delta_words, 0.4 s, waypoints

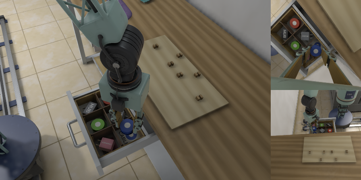R -25 648 370, 0 100 1, 94 0 -35, 53. Base. Camera 755, 0 78 63, 100 0 0

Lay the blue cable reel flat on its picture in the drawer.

R down 10 away 1 tipnear 1 close 3 B500500500
